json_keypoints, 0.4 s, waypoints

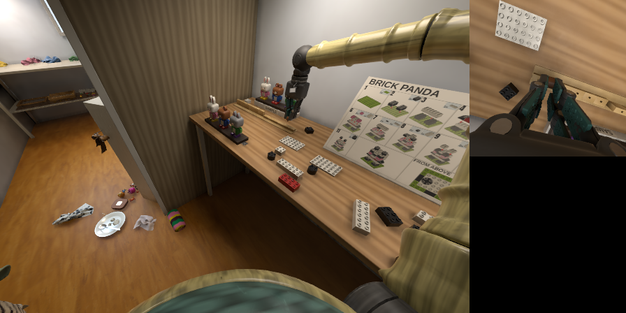R 766 -428 842, 0 0 -100, 87 49 0, 11. Base. Head -12 40. Camera 133 -19 1172, 75 -16 -64, -21 -98 0
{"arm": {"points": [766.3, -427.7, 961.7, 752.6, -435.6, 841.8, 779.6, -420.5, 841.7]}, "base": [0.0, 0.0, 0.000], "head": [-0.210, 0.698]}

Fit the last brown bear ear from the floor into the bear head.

{"arm": {"points": [797.4, -322.9, 1001.5, 792.0, -331.6, 881.6, 802.7, -314.7, 881.5]}, "base": [0.2, 0.0, -0.001], "head": [-0.211, 0.698]}
